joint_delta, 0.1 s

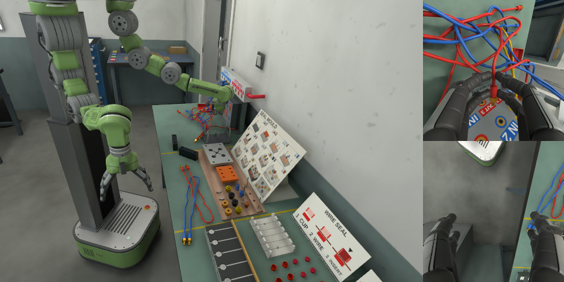R joints 34 -20 69 61 56 -143 -13, 406 -420 187, 0 0 -100, 82 57 0, 126, tips 18 -74 147, 18 74 147, -18 74 147, -18 -74 147. L joints 12 22 32 25 -6 -113 -31, 509 463 115, -31 63 -71, -38 60 70, 2, tips 18 9 147, 18 -10 148, -18 -11 146, -18 12 146. Torso joints 821. Base. Camera 787 -938 756, -17 83 -52, 97 24 6

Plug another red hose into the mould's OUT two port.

R500501500499500500500500 L501499500502498503500498t500484493i500523489m500519492r500482492 B500500500
